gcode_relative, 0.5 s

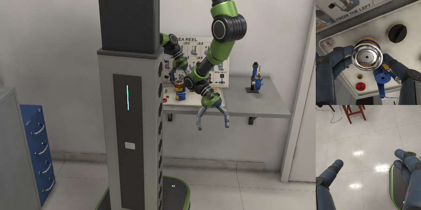R -73 -352 829, -67 -21 -71, -15 98 -14, 100, tips 0 -59 145, 12 58 147, -12 58 147. L 388 -106 821, 0 0 -100, -26 -97 0, 51, tips 0 34 145, 12 -34 146, -12 -35 147. Base. Camera -1352 -449 1567, 86 23 -45, 26 -97 0

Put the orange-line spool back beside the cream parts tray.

T1 G91 G1 X0.0 Y0.0 Z0.0 A0.0 B0.0 C0.0 S99.9
T2 G91 G1 X0.2 Y0.3 Z-6.7 A0.0 B0.0 C0.0 S36.0
T2 M100 (middle) 0.0 1.3 -1.0
